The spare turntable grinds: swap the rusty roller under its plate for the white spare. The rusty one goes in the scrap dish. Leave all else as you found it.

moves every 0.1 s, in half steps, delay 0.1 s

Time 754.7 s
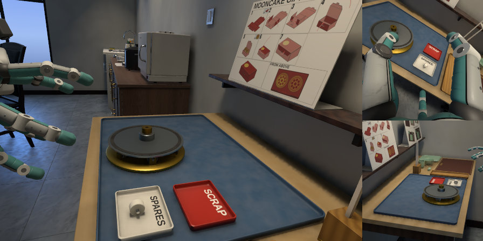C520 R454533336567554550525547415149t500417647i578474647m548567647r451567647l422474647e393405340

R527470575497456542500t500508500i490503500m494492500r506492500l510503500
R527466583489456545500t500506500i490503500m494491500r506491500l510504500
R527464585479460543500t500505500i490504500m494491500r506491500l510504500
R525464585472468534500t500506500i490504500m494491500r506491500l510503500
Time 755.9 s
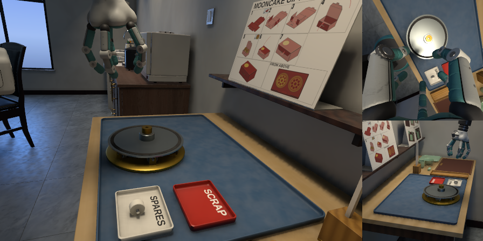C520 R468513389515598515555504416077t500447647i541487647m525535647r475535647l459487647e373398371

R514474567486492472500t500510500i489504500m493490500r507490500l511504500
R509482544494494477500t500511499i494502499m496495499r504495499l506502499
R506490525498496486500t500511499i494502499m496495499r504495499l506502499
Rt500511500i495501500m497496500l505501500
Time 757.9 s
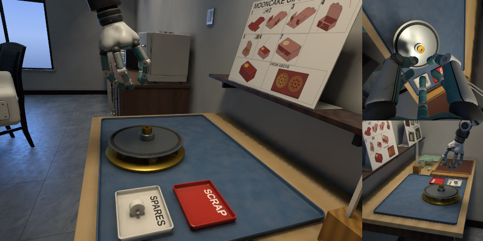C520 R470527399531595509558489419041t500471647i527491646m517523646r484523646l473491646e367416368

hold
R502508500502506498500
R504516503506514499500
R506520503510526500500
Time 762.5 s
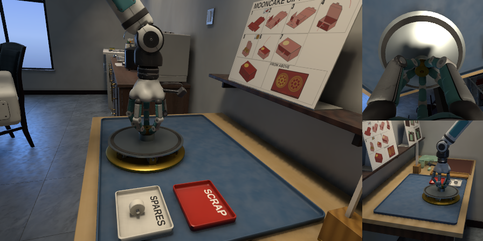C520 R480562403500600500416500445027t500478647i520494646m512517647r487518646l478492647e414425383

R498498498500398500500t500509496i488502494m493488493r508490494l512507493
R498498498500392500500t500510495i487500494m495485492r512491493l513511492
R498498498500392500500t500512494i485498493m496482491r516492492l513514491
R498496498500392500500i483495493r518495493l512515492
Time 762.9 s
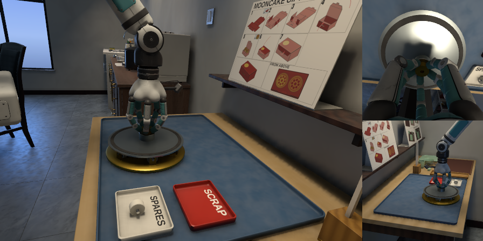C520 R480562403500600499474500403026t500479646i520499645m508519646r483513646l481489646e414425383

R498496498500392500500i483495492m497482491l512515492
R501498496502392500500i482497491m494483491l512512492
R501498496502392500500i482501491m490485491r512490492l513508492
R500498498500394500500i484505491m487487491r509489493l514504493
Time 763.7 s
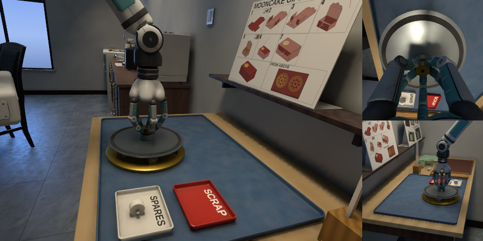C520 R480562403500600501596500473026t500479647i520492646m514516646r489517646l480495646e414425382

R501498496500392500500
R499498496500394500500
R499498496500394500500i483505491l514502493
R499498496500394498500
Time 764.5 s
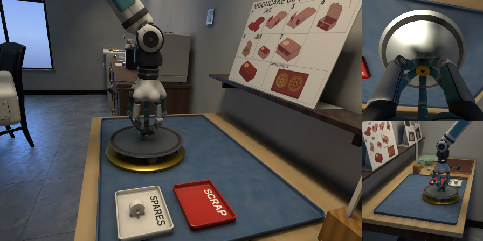C520 R480562403499600500527500596026t500479646i520494646m513517647r488517646l480494646e414425383

R501498496500394500500
R501498496500394498500
R501498496500394498500
R501498496500394500500
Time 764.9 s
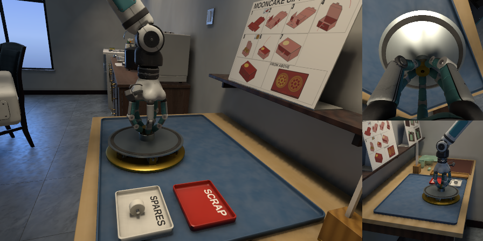C520 R480562403500600500452500588026t500479646i520494646m513517647r487517646l480494646e414425383

R500498498500394500500
R500498498500416498500t500507497i491502495m494491495r507494496l509501496
R501498496500462498500t500501500i499500500m500499500r501500500l501500500
R501498496500516500500t500499500i501500500m501500500r500501500l499500500
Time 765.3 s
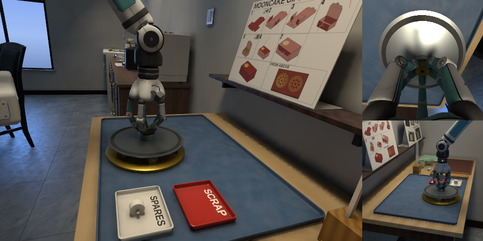C520 R480561403500600500408500540027t500479647i520495646m512517647r487517646l479494646e413425383

R500498498500564500500m500501500
R500500498500596500500t500499499i501500499m500500499r500500499l500499499
R500498498500606500500m500501499r499500499l500499499
R500498498500606500500t500495500i504499500m502503500r497502500l496498500
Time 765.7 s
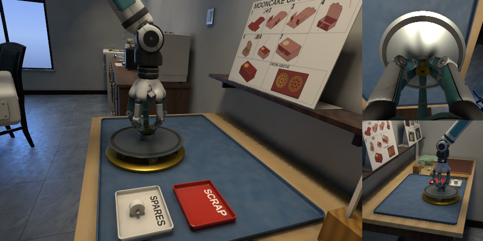C520 R480561403500600500438500579031t500478646i522494646m514519647r486520647l478494646e414425383

R498498500500606500500i505498500m503505499r497503499
R498498500500608500500t500496500r498503500
R498498500500606500500t500498500i502498501m501502500
R498498498500606500500
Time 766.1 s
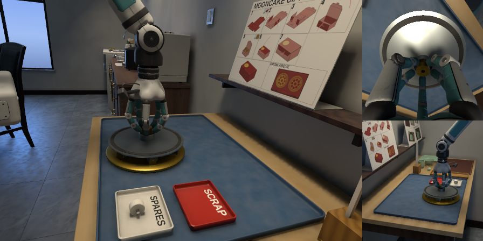C520 R480561403499600500512500599039t500473646i526492646m517523646r483522646l474492647e413425383

R498500498500606500500
R498500498500606500500
R498498500500606500500
R498498500500606500500
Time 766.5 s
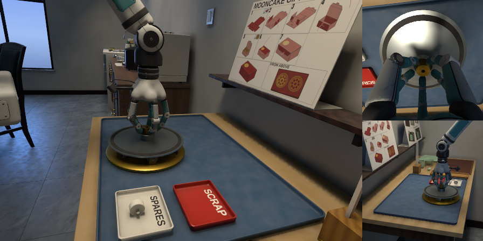C520 R480562403500600500578500563040t500472646i526491647m517523647r483522646l474492647e413425383

R498498498500606500500
R498498498500606500500
R498498498500606500500
R498498500500606500500
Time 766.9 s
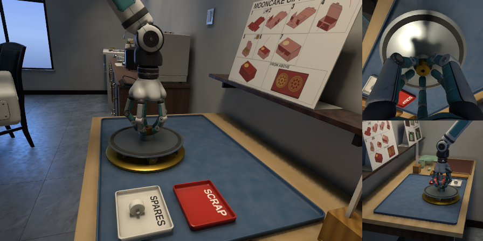C520 R480561403500600500599500490040t500472646i526491647m517523647r483522646l473492647e413425383

R500500500500606498500
R500498498500606498500
R498498498500606500500
R498498498500608500500
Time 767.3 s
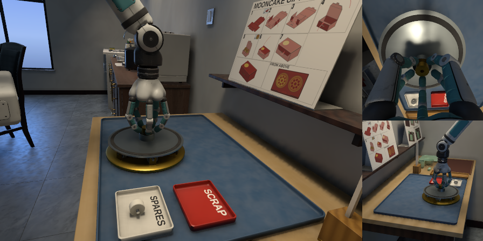C520 R480561403500600500564500423040t500472646i526491647m517523647r483522646l473492647e413425383

R498500500500606500500
R498498500500606500500
R498498498500606500500t500502500i496501500m498497500r502498500l503501500
R498498498500606498500t500504500i495502500m497496500r503497500l505501500
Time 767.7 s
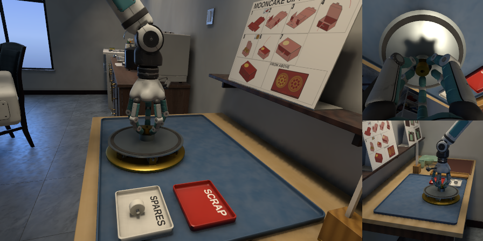C520 R480561403500600500491500400040t500472646i526491647m517523647r483522646l474492647e413425383

R498498498500596498500t500504500i494502500m497496500r503497500l505501500
R498498500500560500500t500504501i494502500m497496500r503496501l505501500
Rt500504501i494502500m497496500l505502500
Rt500505500i499501499m497496500r503496500l501500500
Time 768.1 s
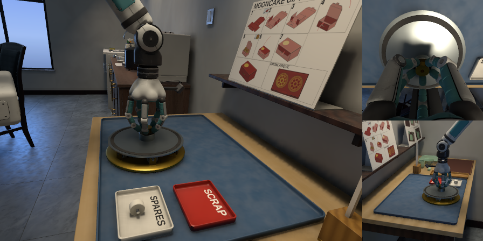C520 R480561403500600500439500420030t500477647i521493648m514519647r486519647l478493647e413425383

Rt500502499i496501498m499498499r501498499l503500499
R498500498500490500500t500506496i490503494m495493495r505492495l510502495
R498500498500452500500t500510495i483505492m491488492r509488492l516504492
R498498498500414500500t500513493i481506489m489485490r511486490l519506489
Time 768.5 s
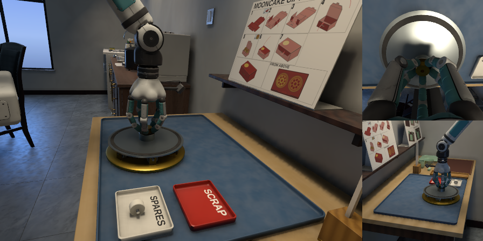C520 R480561403500600499445499417027t500478647i520493647m513518647r487517647l479493647e413425383

R498498498502396500500i482506490m490486491l518506490
R498498498502394500500i482506490r511487491
R498498498500394500500t500512494
R498498498500394500500
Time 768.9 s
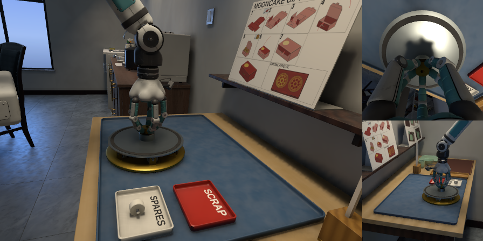C520 R480561403500600500516500401026t500479646i519494647m512517646r487517646l480494647e413425383

R498498498500394500500
R498498498500394500500
R498498498500394500500
R498498498500394500500
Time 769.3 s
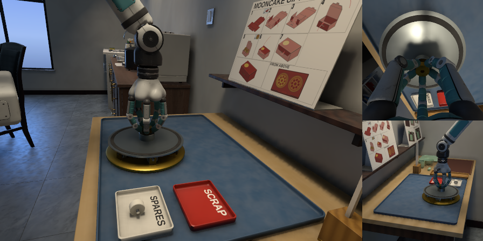C520 R480561403500600500581500441026t500479646i519494647m512517646r487517646l480494647e413425383

R498498498500392500500
R498498498500392500500
R498498498500394500500
R500498498500394500500
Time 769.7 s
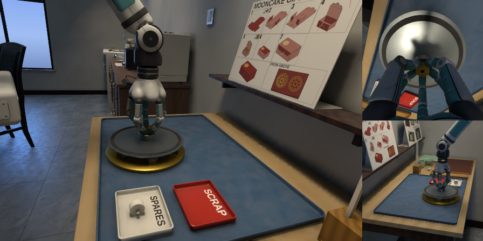C520 R480561403500600500599500515026t500479646i519494647m512517646r487517646l480494647e413425383

R500498498500394500500
R500498498500394500500i482505490m491486491r511487491
R500498498500394500500
R500498498500394500500
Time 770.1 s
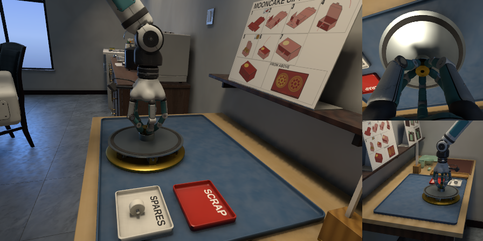C520 R480561403499600500560500580026t500479646i519494647m512517646r487517646l480494647e413425383

R500498498500394500500
R500498498500392500500
R500498498500392498500
R500498498500394498500
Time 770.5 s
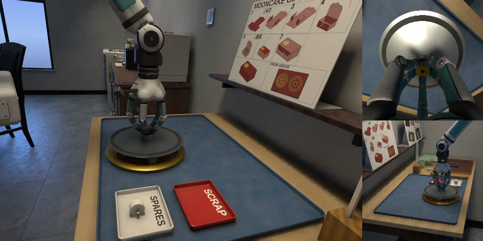C520 R480561403499600500486500599026t500479646i519494647m513517646r488517646l480494647e413425383

R500496498500394500500
R500498498500394500500
R500498498500394500500
R498496498500394500500
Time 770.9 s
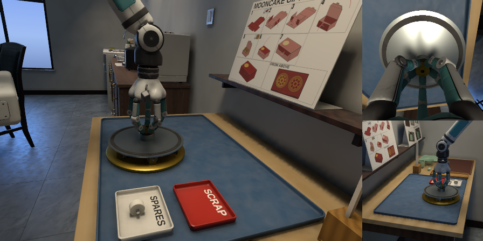C520 R480561403500600500421500561026t500479646i519494647m513517646r488517646l480494647e413425383

R498498498500394500500
R498498498500420500500t500506497i491502496m495493496r506493496l510502496
R498498498500466500500t500501500i499500500m500500501r501500500l501500500
R498498498502520500500t500499500i501500500m500501500r500501500l499500500
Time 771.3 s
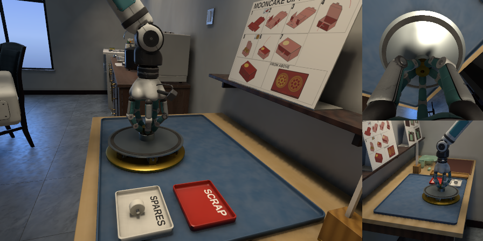C520 R480561403500600499400500501027t500479646i520493647m513517646r487517647l479494647e413425383

R498498498502570500500m501500500
R498498498500598500500t500499499i501500499m500500499r499500499l500500499
R498498500500606500500m500501499r499500499l500499499
R500498500500606500500t500495499i505499499m502504499r497503499l496497499
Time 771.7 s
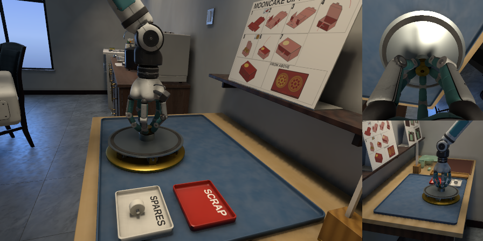C520 R480561403500600500414500550030t500477646i521493647m514518647r487519647l477494647e413425382

R500500498500606500500t500495500i507498500m503505500r496504500
R498500498500606500500i505499500r497503500
R498498498500606500500m501502501
R498498500500606500500
